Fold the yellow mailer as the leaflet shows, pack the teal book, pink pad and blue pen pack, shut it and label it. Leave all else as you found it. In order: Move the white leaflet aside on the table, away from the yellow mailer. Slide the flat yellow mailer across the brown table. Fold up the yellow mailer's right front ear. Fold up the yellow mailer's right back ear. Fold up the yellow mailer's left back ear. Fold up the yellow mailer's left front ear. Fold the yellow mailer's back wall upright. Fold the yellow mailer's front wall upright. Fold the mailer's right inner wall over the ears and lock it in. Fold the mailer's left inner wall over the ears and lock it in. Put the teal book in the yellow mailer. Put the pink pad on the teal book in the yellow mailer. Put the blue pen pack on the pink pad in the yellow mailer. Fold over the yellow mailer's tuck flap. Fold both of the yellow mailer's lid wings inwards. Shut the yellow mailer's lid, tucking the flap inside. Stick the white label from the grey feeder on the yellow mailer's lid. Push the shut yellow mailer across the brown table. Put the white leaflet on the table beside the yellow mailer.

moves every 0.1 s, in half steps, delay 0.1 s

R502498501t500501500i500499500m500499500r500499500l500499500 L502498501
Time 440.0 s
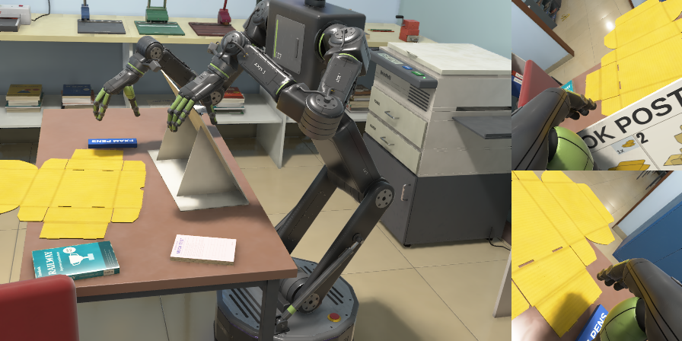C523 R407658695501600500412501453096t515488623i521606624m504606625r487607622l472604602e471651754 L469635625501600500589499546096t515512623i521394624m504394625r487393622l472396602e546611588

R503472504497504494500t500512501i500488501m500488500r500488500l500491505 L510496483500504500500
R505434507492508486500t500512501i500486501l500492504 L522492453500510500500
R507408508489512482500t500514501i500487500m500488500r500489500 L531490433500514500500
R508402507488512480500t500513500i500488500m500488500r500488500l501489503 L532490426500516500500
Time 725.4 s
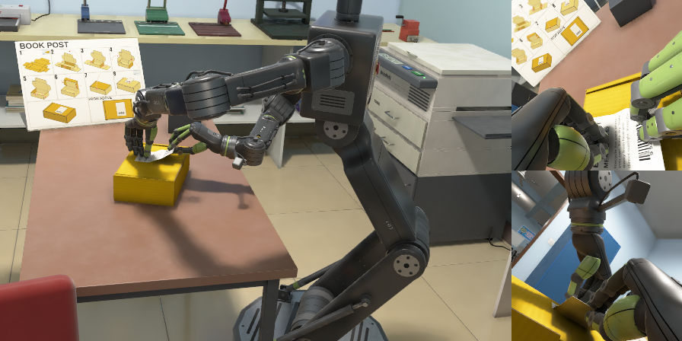C523 R454663648413550506450413504000t515541624i520551626m505552624r488547620l472549609e529652719 L435668650498600505536505407000t514462624i521452625m504451625r488449622l472447610e480597563

hold
Rt502511496i500490497m500494497 Li500501499
R502496501500500498500t501504499i500497499m500498499 Li500501499
R502494501t500499500i500501500m500501500r500501500l500501500 Lt501491496i500501499
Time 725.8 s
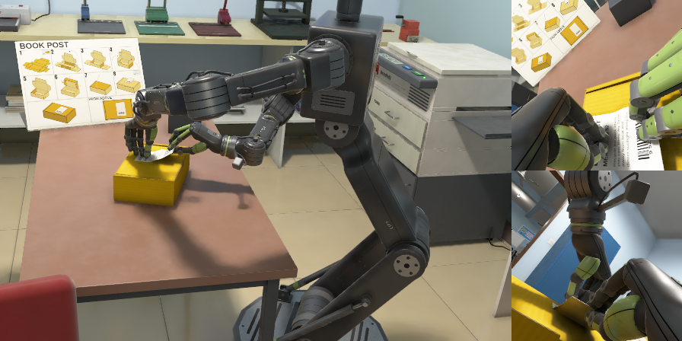C523 R454663648413550506450413504000t515541624i521551626m505552624r488547620l472549609e529652719 L435668649498600505536505407000t514460623i521453625m505451624r488449622l472447610e480597563

R500492502500500498500t500497500i500503500m500503500r500504500l500504500 Li500500499
R500492502500500498500t500500499i499500500m500501500r500501500l500501500 Li500500499
R502492501t500499500i499502500m500502500r500502500l500502500e492494502 Lt501491497i500500499
R502492501500500498500t500495500i499507500m500506500r500508500l500506500 L505510503t501490497i500500499
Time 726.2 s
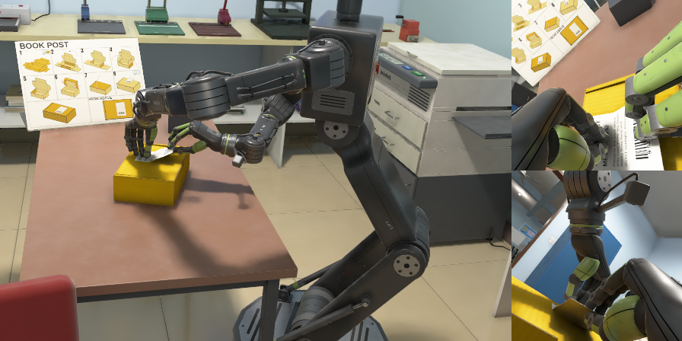C523 R454662648414551506449414504001t515538624i521553626m505554624r488549620l472551609e529652719 L435669650498600505536505407000t514461623i522453624m505452624r488449622l472447610e480597563

R502492501t500489500i500512499m500509500r500513501l499515500 Lt501494499r500504500l500504500
R504492501501500498500t500492500i501507500m500505501r500510501l500511500
R504492501t500491500i501507500m500506501r500510501l500507500 Lt502493499
R508492500500500498500t499494499l501505500 Li499501500
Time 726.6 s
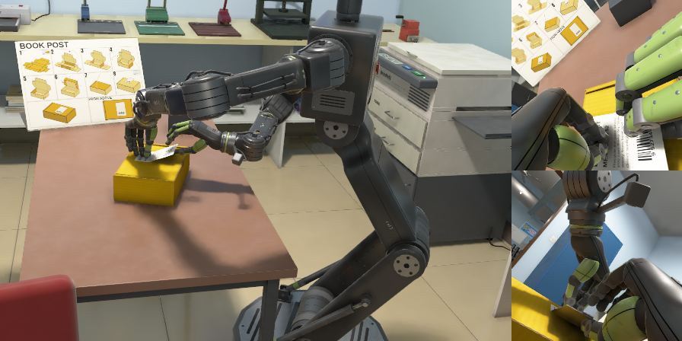C523 R454661648415552506448415503020t515527625i521562626m505562625r487561621l472564609e528651720 L435668650498600505536505407000t513461623i522453624m505452624r488453622l472450610e480597563

R513494501t499495499
R516494500m499502500r500502500l500504500 Lt502492498
R518494500t499500499
R518494498t499501499m500501500 Li500504498
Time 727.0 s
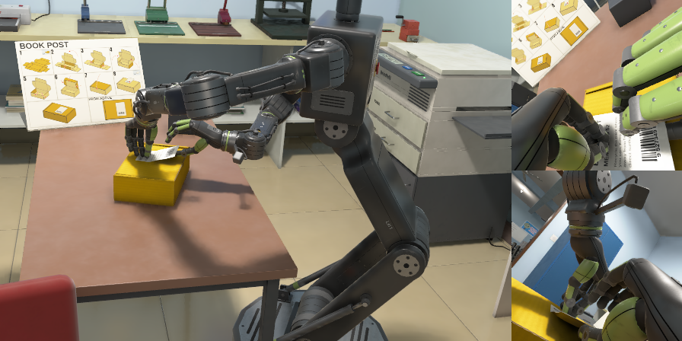C523 R454661649415553506447415503029t516522624i521566626m504565625r487566621l473568609e528651720 L436668650498600505536505407000t515460624i521451625m505452624r488453622l472451610e480597563

R520494497t499502500 L501512498500500500500
R520494497t499503500
R522494499t499504500
R526494498
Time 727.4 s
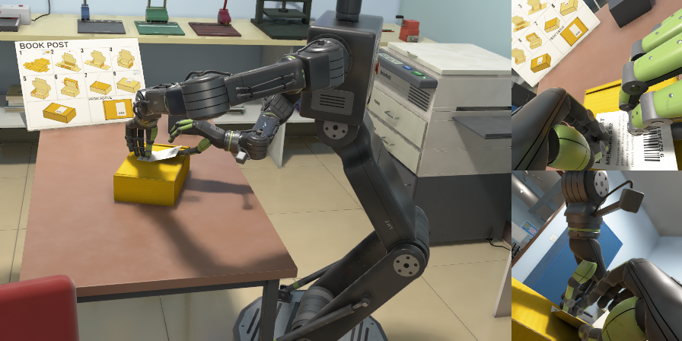C523 R456660649415553506447415503029t515523624i521566626m504566625r487567621l472569609e529652720 L436668650498600505536505407000t516459623i522450625m505452624r488453622l472451610e480597563

R519500502t500503500
R516502500
R518498500
R525494500500500498500i500501500
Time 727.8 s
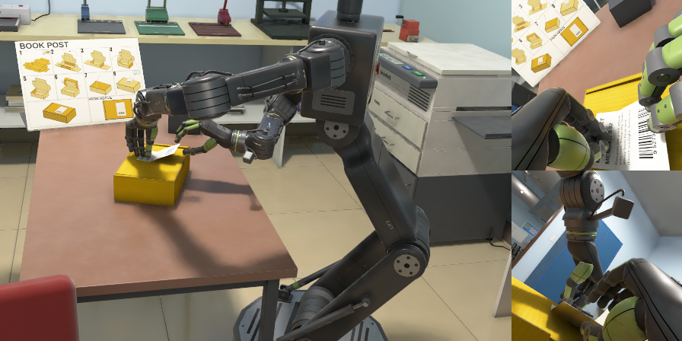C523 R461660648415553506447415503025t515527624i521566626m504566625r487567621l472569609e531653721 L436669650498600505536506407000t516458623i522450625m505451624r488453622l472451610e480597563

R533490502499498496500
R541488509501496494500t500497500i500503500m500503500r500503500l500503500e508504517
R541486527500492492500e508498543
R539484550501486487500t500494500i500505500m500506500r500506500l500506500e510490576
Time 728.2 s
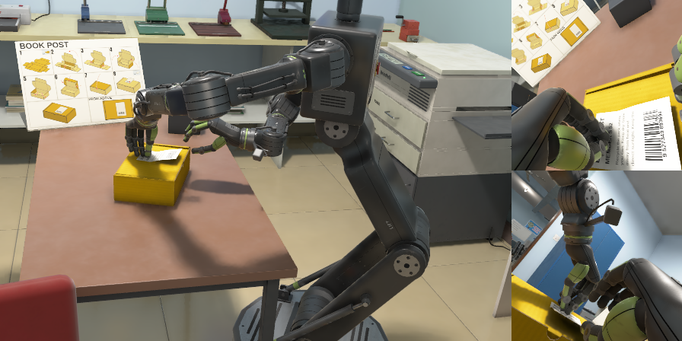C523 R468658648417555504445417503026t515526624i521567626m504567625r487568621l472570609e533654723 L436669650498600505536506407000t516458623i522450625m505451624r488453622l472451610e480597563

R536482574502478483500i500505500e515476612
R534482591504470481500t500495500i500505500m500505500r500505500l500505500e519456637
R534482599504468481500t500494500i500506500m500506500r500505500l500505500e528436650
R534482599504468481500r500505500l500505500e538416647
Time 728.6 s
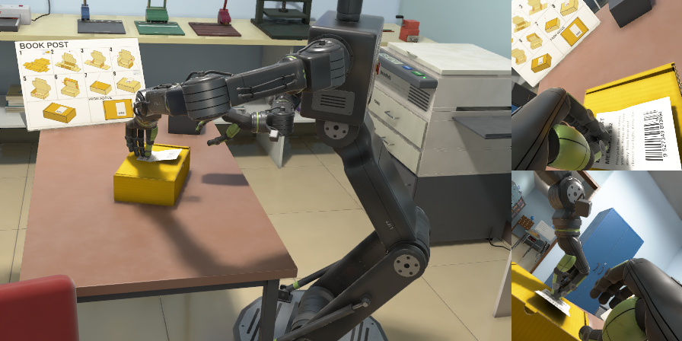C523 R476655662424565493436424492038t515521624i521573626m504573625r487574621l472576609e536649745 L436669650498600505536506407000t516458623i522450625m505451624r488453622l472451610e480597563

R534482597503468479500t500493500i500507500m500507500r500507500l500506500e551396642
R532482591501470479500l500505500e561388623
R520488559501482487500m500503500
R507496521
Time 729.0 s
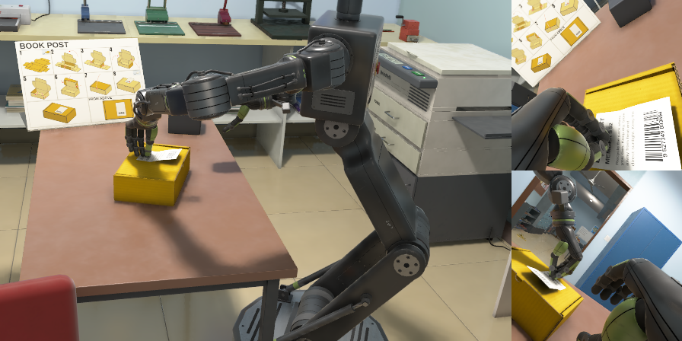C523 R484652682438575478429434474053t515513624i521581626m504581625r487581621l472583609e546628775 L436669650498600505536506407000t516458623i522450625m505451624r488453622l472451610e480597563

hold
hold
hold
R500498502
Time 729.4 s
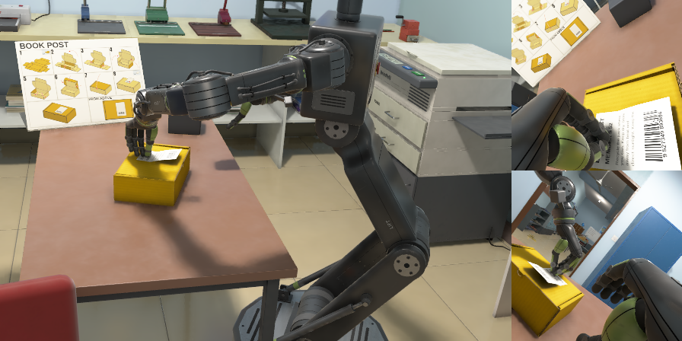C523 R485652684440577477429436472055t515512624i521582626m504582625r487582621l472584609e549625778 L436669650498600505536506407000t515458623i522450625m505451624r488453622l472451610e480597563

L501510498500498500500
L497510495500496500500
R500500500 L494510493500496500500
L494510491498494500500
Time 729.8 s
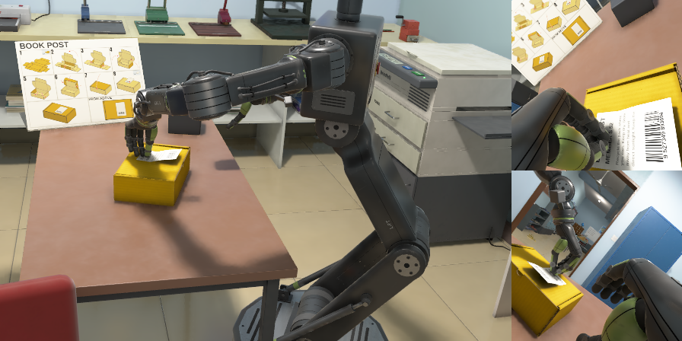C523 R485652685440577477429436472055t515512624i521582626m504582625r487582621l472584609e549625778 L435669650498600506538506408000t516458623i522450625m505451624r488453622l472451610e481597563

L492510492498494500500t500494499i499504499m499500500r500496500l500497500
L491510490500494500500t500493498i498505498
L493512489500494500500t500492498i498506498m500501500
Lt500492497i499507497
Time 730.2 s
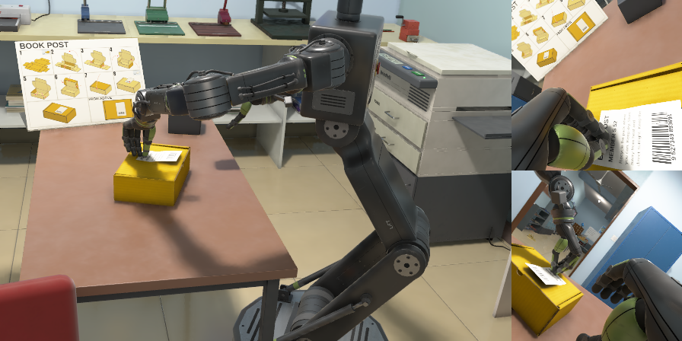C523 R485652685440576477429436472055t515512624i521582626m504582625r487582621l472584609e549625778 L434668649498600506542506409000t516457623i521448626m504451625r488450622l473448609e481597563

Lt501492497m500502499
Li499508497
hold
L506508499498504499500
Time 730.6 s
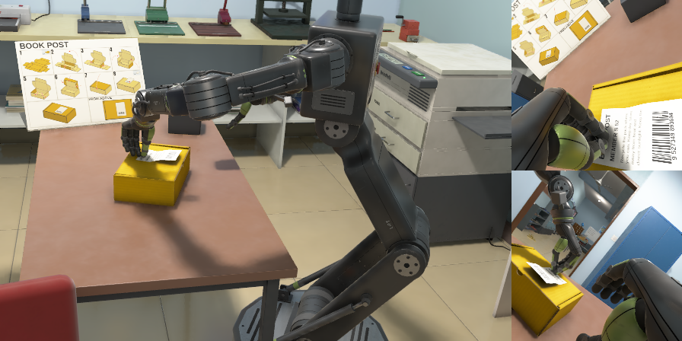C523 R485652685440577477429436472055t515512624i521582626m504582625r487582621l472584609e549625778 L433668649497600506543507410000t515456623i521448626m504451624r488449622l473448610e481597563

L511504503498512499500
L520502507498514500500
L530502503
L537502499
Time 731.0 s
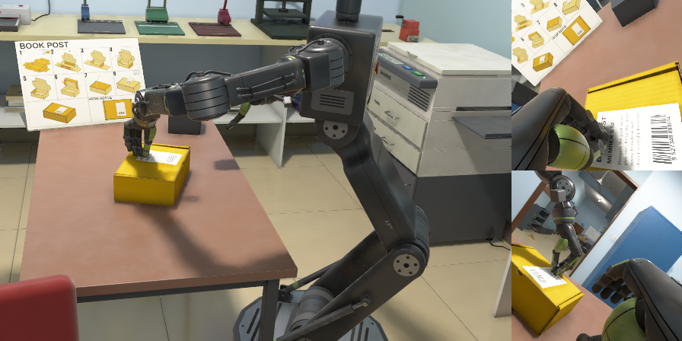C523 R484652685440577477429436472055t515512624i521582626m504582625r487582621l472584609e549625778 L435668650498600506536506407000t514457623i521449626m504451625r488449622l473448610e481597563

L536502497e506492490
L536502495
L534504496
L534504498
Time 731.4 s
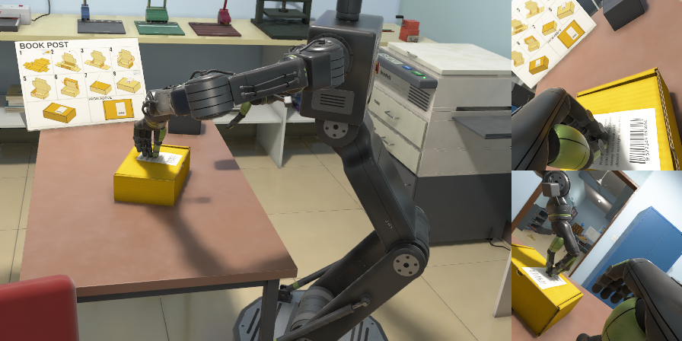C523 R485652685440577477429436472055t515512624i521582626m504582625r487582621l472584609e549625778 L442669649497600505536506407000t514457623i521449626m504451625r488449622l473448610e482596560

L534502498
L536502495
L536502495
L536502497
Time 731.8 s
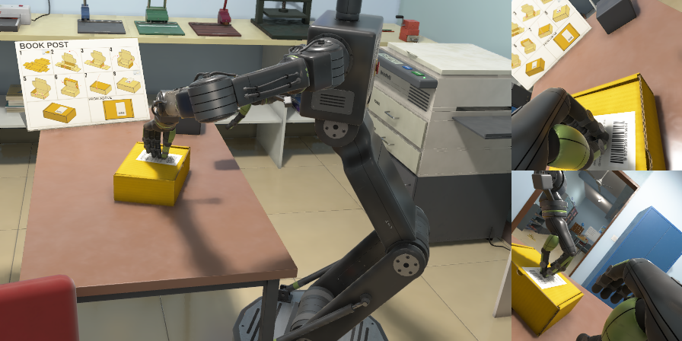C523 R485652685440577477429436472055t515512624i521582626m504582625r487582621l472584609e549625778 L449669649497600505536506407000t514457623i521449626m504451624r488449622l473448610e484596558

L534504498
L528504497
L516506498
L508508498
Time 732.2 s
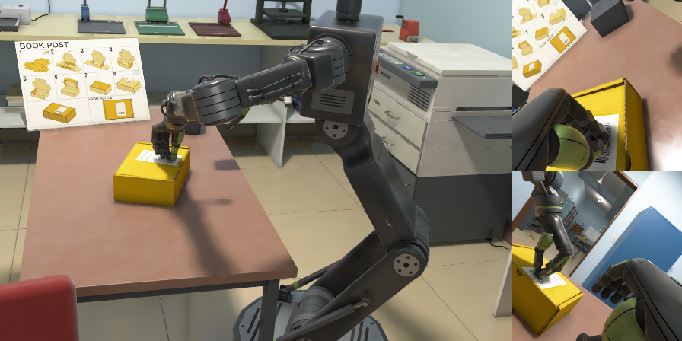C523 R485652685440577477429436472055t515512624i521582626m504582625r487582621l472584609e549625778 L454669649497600506536506407000t514456623i521449626m504451625r488449622l473448610e486597555

L504510499
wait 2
L505488497
L510466498498498500500
L516460498502490508500
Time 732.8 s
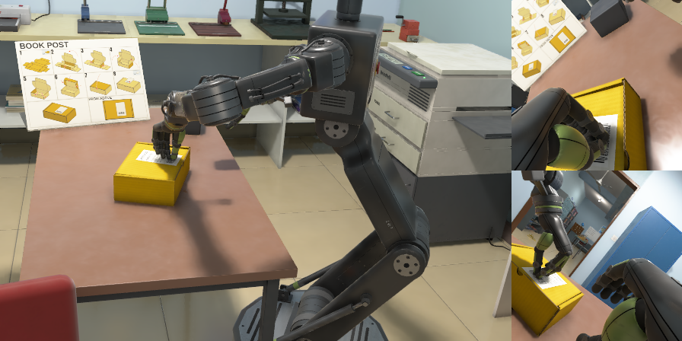C523 R485652685440577477429436472055t515512624i521582626m504582625r487582621l472584609e549625778 L455668648498600505536506407000t514457623i521449626m504451624r488449622l473448610e487596555

L528474495503482514500
L537490493506476517500
L540498496507474521500
L540500496508472523500
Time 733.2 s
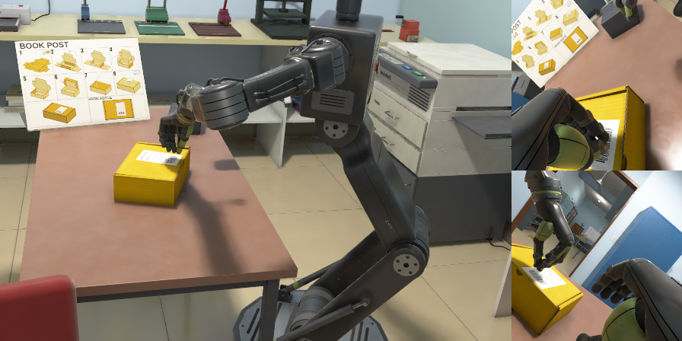C523 R485652684440577477429436472055t515512624i521582626m504582625r487582621l472584609e549625778 L460663648487599507548513413000t514457623i521449626m504451624r488449622l473448610e493600550

L538500497508470523500
L538500497508470523500t501499500i500503499m501499500e511542503
L539500499508472523500
L539500499508472523500t501499499
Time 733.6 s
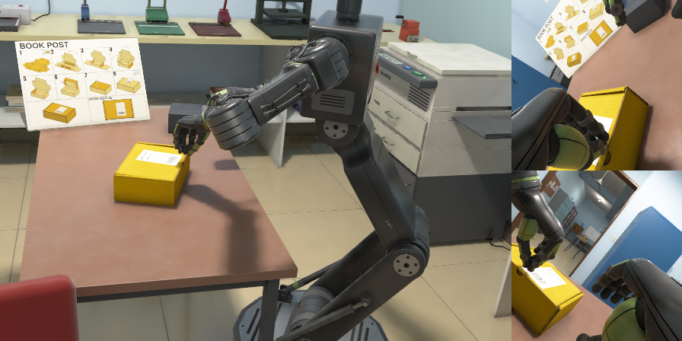C523 R485652684440577477429436472055t515512624i521582626m504582625r487582621l472584609e549625778 L467664647472596508561524424000t514457623i521449626m504451625r488449622l473448610e496607549

L539502499506472523500i500503499
L533512498505474521500
L526526498506478517500
L516544498503486512500
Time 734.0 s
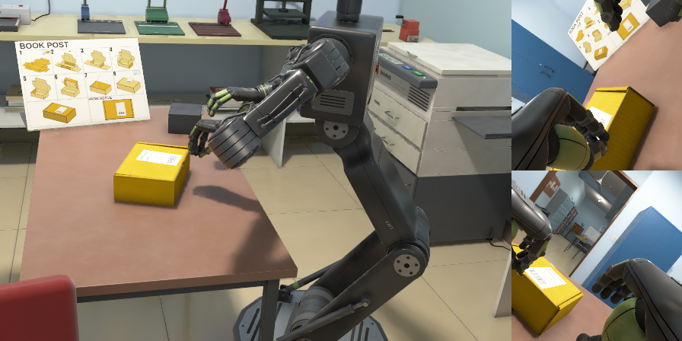C523 R485652685440577477429436472055t515512624i521582626m504582625r487582621l472584609e549625778 L474665647455589505570538439000t515458623i522449626m505450625r488449622l473448610e497620554

L506560501501492506500
L496568499e507522513
L490566500
L480546501
